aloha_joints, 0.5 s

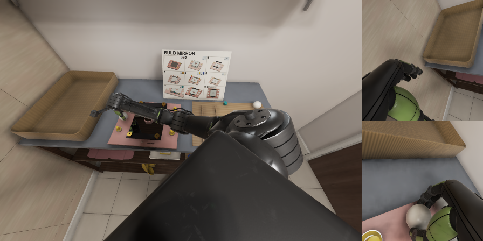R joints 44 8 -38 69 6 -73 43, 629 -102 47, 0 0 -100, 99 -15 0, 40, tips 16 19 124, 24 74 125, 6 75 125, -10 43 56, -22 41 51. L joints 114 62 -73 111 86 -97 48, 442 274 450, 0 0 -100, -100 0 0, 96, tips 15 12 123, 21 -106 124, 4 -106 125, -13 -107 122, -28 -104 102. Torso joints 462. Base. Head -44 55. Camera 75 -48 620, 41 -40 -82, -69 -72 0
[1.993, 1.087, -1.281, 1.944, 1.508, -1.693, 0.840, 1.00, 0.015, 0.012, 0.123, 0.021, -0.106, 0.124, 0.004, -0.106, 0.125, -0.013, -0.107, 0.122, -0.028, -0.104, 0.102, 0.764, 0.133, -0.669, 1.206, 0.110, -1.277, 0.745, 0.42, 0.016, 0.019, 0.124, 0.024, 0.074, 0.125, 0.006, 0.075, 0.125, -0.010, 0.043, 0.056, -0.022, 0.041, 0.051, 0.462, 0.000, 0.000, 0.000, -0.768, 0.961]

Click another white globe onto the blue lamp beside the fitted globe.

[1.990, 1.081, -1.284, 1.936, 1.504, -1.690, 0.836, 1.00, 0.015, 0.012, 0.123, 0.021, -0.106, 0.124, 0.004, -0.106, 0.125, -0.013, -0.107, 0.122, -0.028, -0.104, 0.102, 0.757, 0.124, -0.673, 1.162, 0.101, -1.237, 0.748, 0.25, 0.021, 0.064, 0.106, 0.021, 0.050, 0.118, 0.005, 0.052, 0.117, -0.011, 0.042, 0.056, -0.022, 0.041, 0.052, 0.462, 0.000, 0.000, 0.000, -0.765, 0.961]
